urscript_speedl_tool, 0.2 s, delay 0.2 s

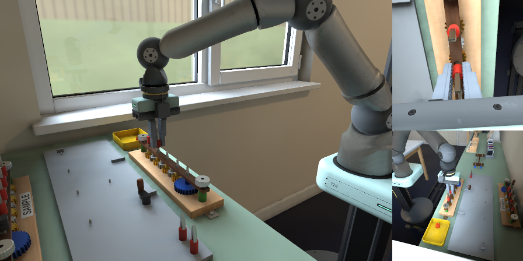R -101 263 657, 0 100 0, 83 0 55, 13. Camera 1143, 0 33 94, 100 0 0

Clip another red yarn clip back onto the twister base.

speedl(in_tool([0.000, 0.000, 0.038, 0.00, 0.00, 0.00]), a=5)
rq_move(255)
